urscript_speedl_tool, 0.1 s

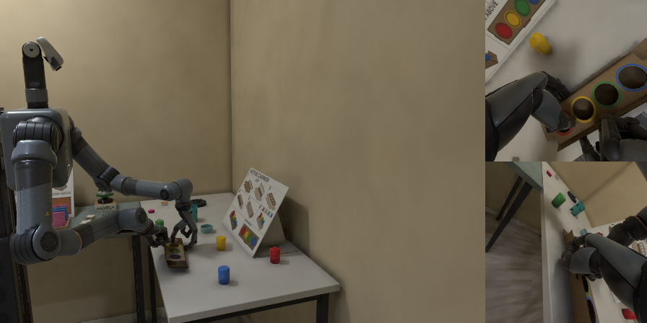R -320 594 1328, 24 97 8, 22 -14 96, 0, tips 35 78 95, 29 105 122, 6 40 65, -13 38 59. L -259 587 1398, -54 83 -13, -81 -55 -19, 45, tips 17 -21 123, 27 -82 125, 6 -84 125, -13 -40 63. Base. Camera 622, 0 18 98, 100 1 0

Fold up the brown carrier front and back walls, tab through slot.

speedl(in_tool([-0.004, 0.000, 0.000, 0.00, 0.00, 0.00]), a=5) # right
rq_move(255) # right
set_thumb([0.000, 0.000, 0.000]) # right
set_index([0.000, 0.000, 0.000]) # right
set_middle([0.000, 0.000, 0.000]) # right
set_ring([0.000, 0.000, 0.000]) # right
speedl(in_tool([0.000, 0.000, 0.000, 0.00, 0.00, 0.00]), a=5) # left
rq_move(173) # left
set_thumb([0.002, -0.010, 0.006]) # left
set_index([0.000, 0.000, 0.000]) # left
set_middle([0.000, 0.000, 0.000]) # left
set_ring([0.000, 0.000, 0.000]) # left
set_base([0.000, 0.000, 0.00])
